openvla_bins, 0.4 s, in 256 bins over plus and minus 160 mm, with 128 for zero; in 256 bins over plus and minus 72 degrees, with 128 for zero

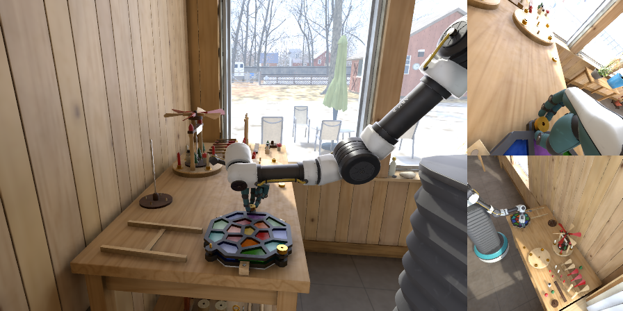R 59 167 969, 1 96 29, 54 -24 80, 23, tips 14 27 124, 24 65 125, 6 66 124, -10 43 56, -22 42 51. Base. Camera 489, 0 -96 -29

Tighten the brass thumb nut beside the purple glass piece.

128 128 129 128 76 113 86 128 126 128 128 130 128 128 130 128 128 127 131 128 126 130 128 128 128
